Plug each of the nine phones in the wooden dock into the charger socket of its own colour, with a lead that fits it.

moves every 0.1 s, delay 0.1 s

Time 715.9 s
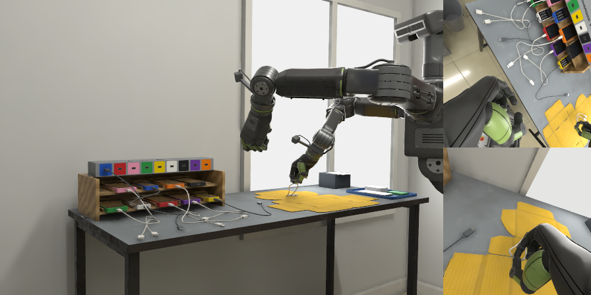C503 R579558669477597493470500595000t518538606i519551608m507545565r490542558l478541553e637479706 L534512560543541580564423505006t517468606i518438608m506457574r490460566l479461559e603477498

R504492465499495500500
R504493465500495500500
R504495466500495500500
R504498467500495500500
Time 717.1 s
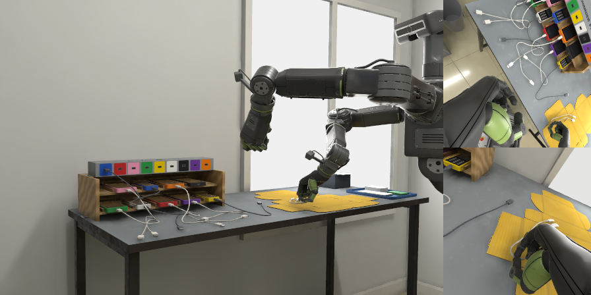C503 R582573636478597489457500591000t518538606i519551608m507545565r490542558l478541553e626495685 L534512560543541580564423505006t517468606i518438608m506457574r490460566l479461559e602477498

R502511498e504520498
R502508499e503515498
R501504500e502510498
hold
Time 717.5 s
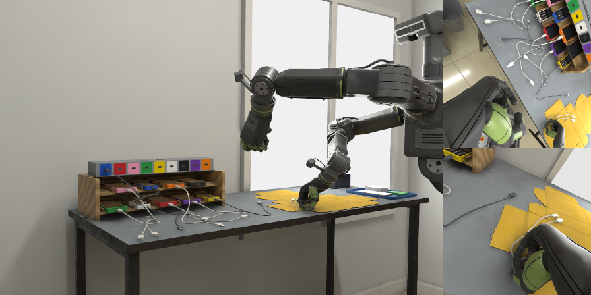C503 R582578635478597489457500590000t518538606i519551608m507545565r490542558l478541553e628505685 L534512560543541580564423505006t517468606i518438608m506457574r490460566l479461559e603477498

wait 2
Rt500501500i500499499m500500501r500500501l501499501
Rt499490505i498511504m500500502r500500503l500500502
Rt497481507i496526506m499499507r500499504l501498504
Rt497477506i496530505m499499505l500499503
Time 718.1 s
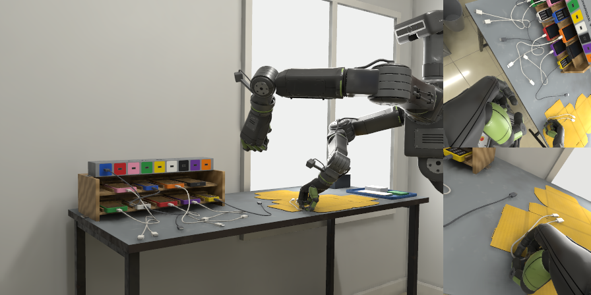C503 R582578635478597489457500590008t516529610i518559610m507544568r490542560l478541555e629505685 L534512560543541580564423505006t517468606i518438608m506457574r490460566l479461559e603477498

Rt498483503i496528503
Rt499486500i498523501m500500504r500500502l500500502
Rt499490499i498518500
Ri499514501r500500502
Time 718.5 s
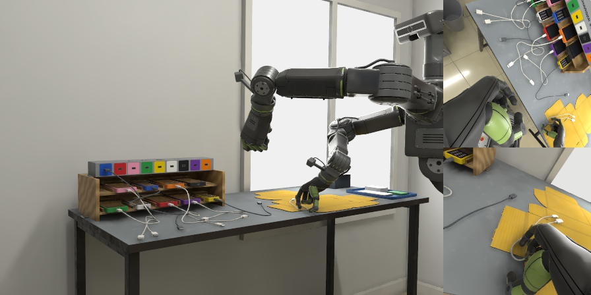C503 R582577635477597489457500590037t515512613i515583612m506543573r490541563l478540557e629505685 L534511560543541580564423505006t517468606i518438608m506457574r490460566l479461559e602477498

R502501501t499496499r500500502l500500502
R502497501t499498500i499507502
R501492502t501502500i499504502r500499501
R501487501500500500500t501504501i499499502r500499501
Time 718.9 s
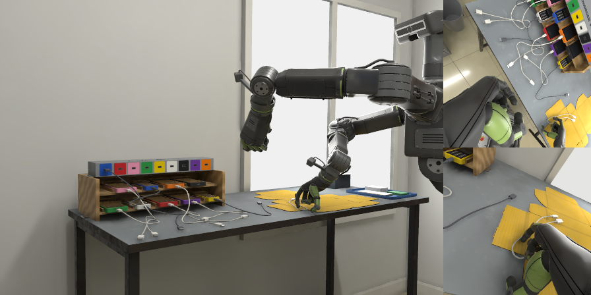C503 R582576635478597490457500590047t514507612i514593613m506543574r490541565l478540559e628505685 L534512560543541580564423505006t517468606i518438608m506457574r490460566l479461559e602477498

R501482500i501491501
R501478500i501490500
R501482500t500501500
R502491500i500497499
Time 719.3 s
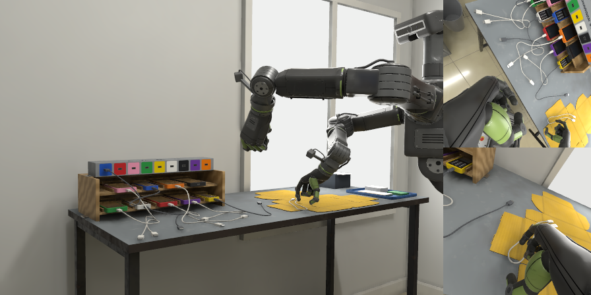C503 R582568635478597490457500590038t515511612i515583614m506543574r490540566l478540560e628500686 L534511560543541580564423505006t517468606i518438608m506457574r490460566l479461559e603477498

hold
hold
hold
R507497510500505500500t501496507i500507511
R513496520500510501500t499493512i501504512
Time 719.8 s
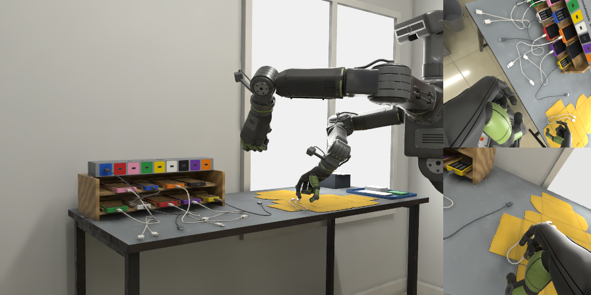C503 R582568636478597490458500591037t515511613i515583614m506543574r490540566l478540560e628499687 L534512560543541580564423505006t517468606i518438608m506457574r490460566l479461559e603477498

R517495528500513502500t501494510i501505509
R521494535500516502500t502498504
R526493543500521502500t503499501e512494525
R530492549500525502500e512482527
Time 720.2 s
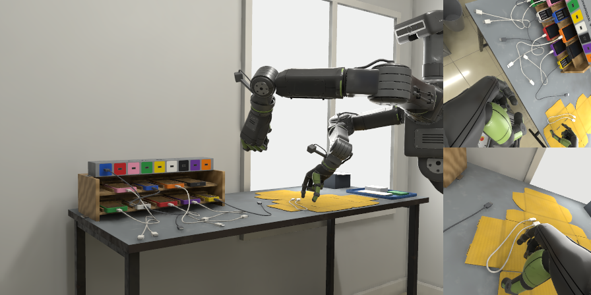C503 R588566647474596494476499597047t516505624i515590626m506543574r490540566l478540560e631500694 L534512560543541580564423505006t517468606i518438608m506457574r490460566l479461559e603477498

R532491553501526502500t499498500e511470525
R532490555501526502500t498499500e512461523
R532490555500527503500e516462524
R532490556500528503500t499500500e524476528 Le500497501
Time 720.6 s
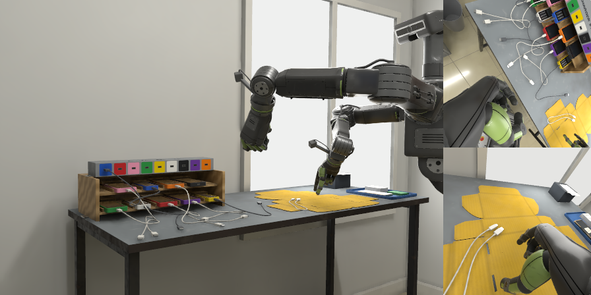C503 R602562670470595506514498599049t516503624i515590626m506543574r490540566l478540560e637488706 L534511560543541580564423505006t517468606i518438608m506457574r490460566l479461559e603477498

R532491556501527502500e532488533
R533491556501527502500
R532490555501527502500
R531491555501527501500
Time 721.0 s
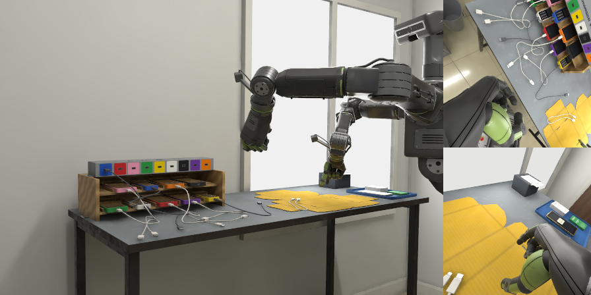C503 R615558696471594518553500585049t515503624i515590626m506543574r490540566l478540560e651481720 L534512560543541580564423505006t517468606i518438608m506457574r490460566l479461559e603476498

R531491555502527501500
R532491554503527501500
R531491554503526500500
R531491555503527500500e534495511
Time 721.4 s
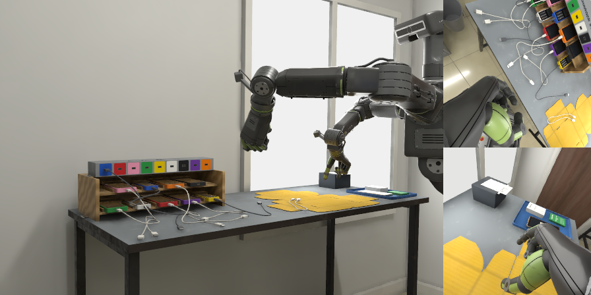C503 R629554720479593531583500556049t515503624i515590626m506543574r490540566l478540560e671479731 L534512560543541580564423505006t517468606i518438608m506457574r490460566l479461559e603476498

R531491556504527501500 Le499503500
R530491555504526501500
R530491554503526500500
R529491552503525501500
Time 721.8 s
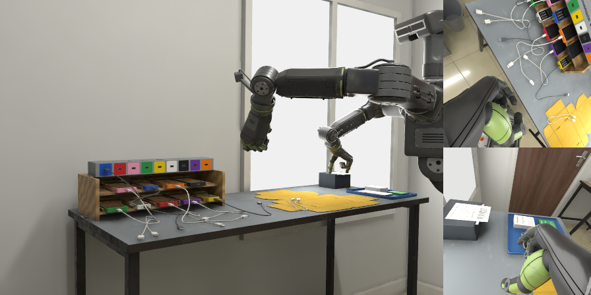C503 R643551745494591541598499518049t515503624i515590626m506543574r490540566l478540560e686478735 L534512560543541580564423505006t517468606i518438608m506457574r490460566l479461559e602477498

R525492544503521501500
R521494536502517500500
R516495529502513500500
R513496522502511500500
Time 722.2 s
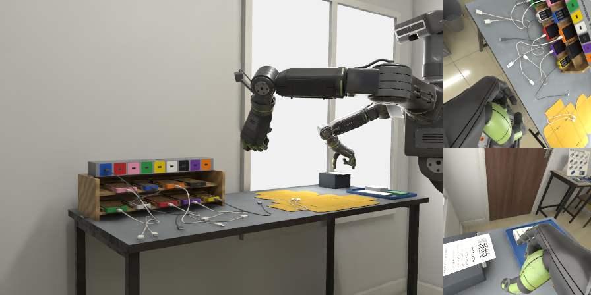C503 R655547767508590543598499482049t515503624i515590626m506543574r490540566l478540560e693479736 L534511560543541580564423505006t517468606i518438608m506457574r490460566l479461559e602477498

R507497512501506500500
hold
R501499500
hold
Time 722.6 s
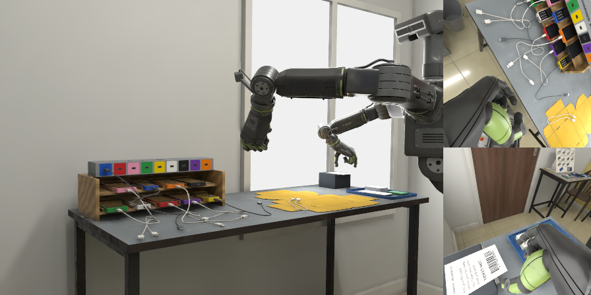C503 R658547772512589543597500475049t515503624i515590626m506543574r490540566l478540560e693479737 L534511560543541580564423505006t517468606i518438608m506457574r490460566l479461559e602477498

B500501500
B501504499
B504509498
B507516496
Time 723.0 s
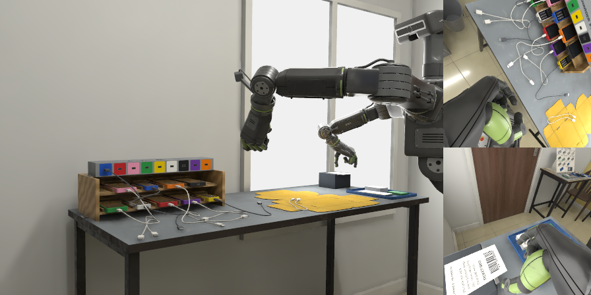C503 R658547771511589544597500475049t515503624i515590626m506543574r490540566l478540560e692479735 L534511560543542580564424505006t517468606i518438608m506457574r490460566l479461559e601477497

B509522494
R498497497 B511529493
B514535492
B516540490
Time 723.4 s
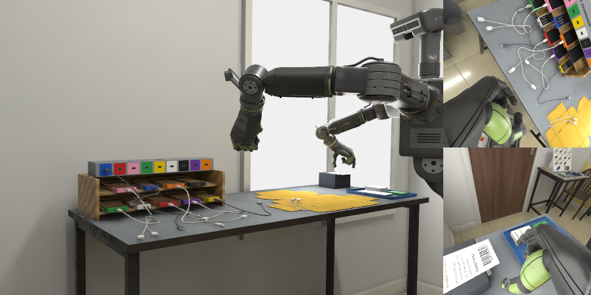C503 R653547765512589543596500474049t515503624i515590626m506543574r490540566l478540560e688479729 L526511556544542580564424504006t517468606i518438608m506457574r490460566l479461559e593477492

B518544488
B520549487
B521553487
B523556486
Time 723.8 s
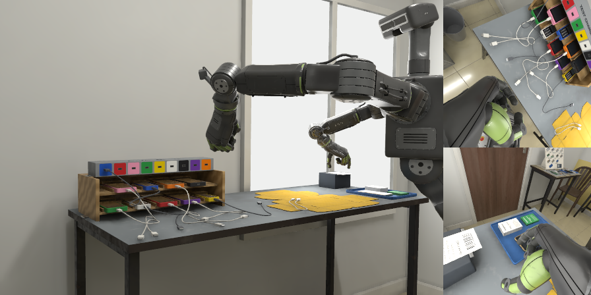C503 R643547752513589543595500470049t515503624i515590626m506543574r490540566l478540560e676479715 L509511548547542578564424502006t517468606i518438608m506457574r490460566l479461559e573477481

B524559485
B525562484
B526563484
B526564484
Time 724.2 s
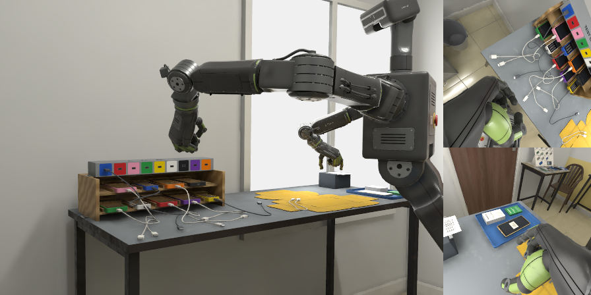C503 R629547735516589542594500466049t515503624i515590626m506543574r490540566l478540560e661479696 L485511537550542576564423499006t517468606i518438608m506457574r490460566l479461559e547477468

B526564484
B526563484
B525562484
B524561484
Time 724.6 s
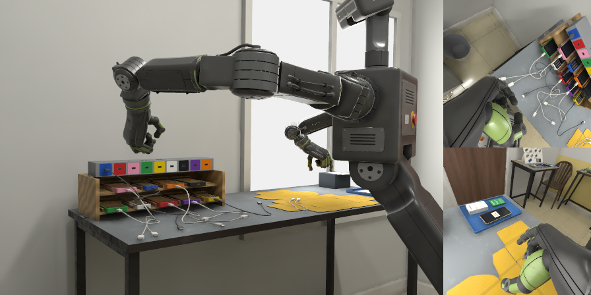C503 R612546717518589542592500461049t515503624i515590626m506543574r490540566l478540560e643479677 L459512526554541573564423496006t517468606i518438608m506457574r490460566l479461559e517477454

B524558485
B523555486
B521552487
B519548488
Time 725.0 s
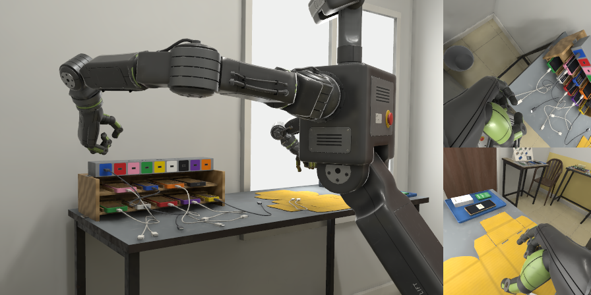C503 R595546699520589541590500457049t515503624i515590626m506543574r490540566l478540560e621479656 L432512517558541570564423492006t517468606i518438608m506457574r490460566l479461559e483477441

B517542489
B515537490
B513532492
B510526494
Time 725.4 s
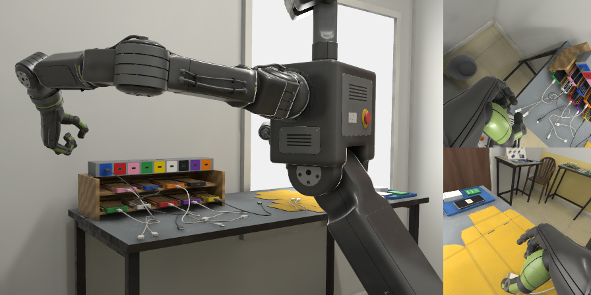C503 R585546690521589540589500454049t515503624i515590626m506543574r490540566l478540560e612479648 L416512513560541568563423490006t517468606i518438608m506457574r490460566l479461559e469477436

B508520495
B505514496
B503507498
hold
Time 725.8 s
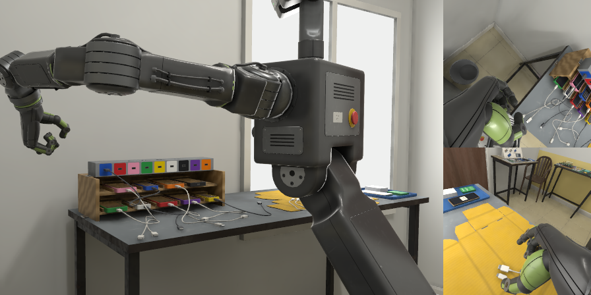C503 R579546685522589540588500452049t515503624i515590626m506543574r490540566l478540560e605479642 L407512510561541567563423489006t517468606i518438608m506457574r490460566l479461559e459477433

hold
hold
hold
hold
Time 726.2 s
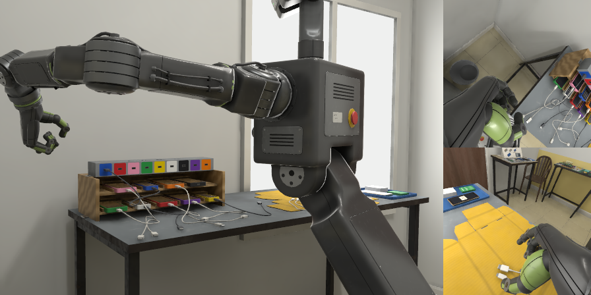C503 R579547685522589540588500452049t515503624i515590626m506543574r490540566l478540560e605479642 L408511511561542567564424489006t517468606i518438608m506457574r490460566l479461559e458477433

hold
hold
hold
hold
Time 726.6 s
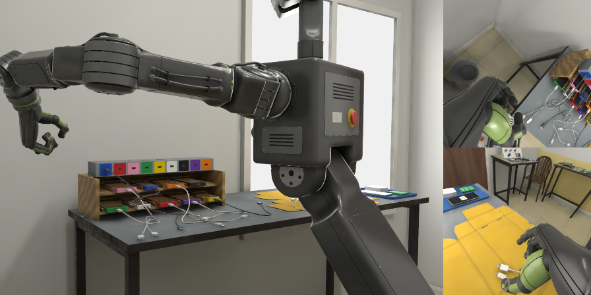C503 R578546685522589540588500452049t515503624i515590626m506543574r490540566l478540560e605479642 L407512510561541567563423489006t517468606i518438608m506457574r490460566l479461559e458477433

R500510500
R498522500
R497530500
R497533501
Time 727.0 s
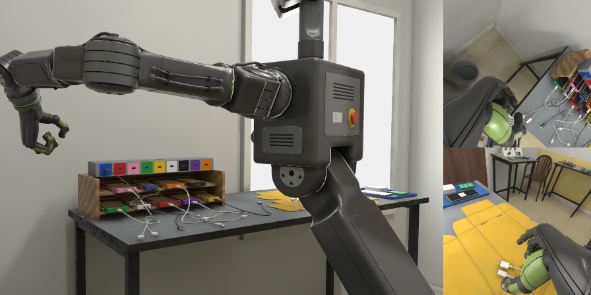C503 R577555685522589540588500452049t515503624i515590626m506543574r490540566l478540560e601482643 L407511510561541567563423489006t517468606i518438608m506457574r490460566l479461559e458477433

R497531501
R498527500
R499523500
R499518500
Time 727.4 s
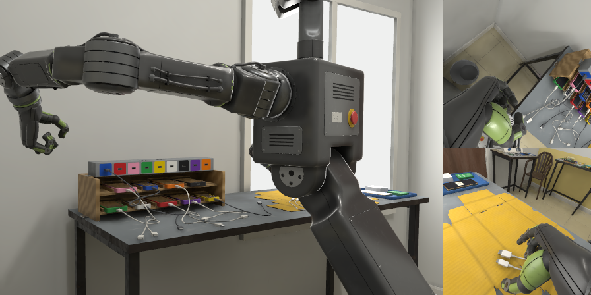C503 R576568685522589539588500452049t515503624i515590626m506543574r490540566l478540560e595488643 L407511510561541567563423489006t517468606i518438608m506457574r490460566l479461559e458477433

R499509500
hold
hold
hold
R495496504502500504500
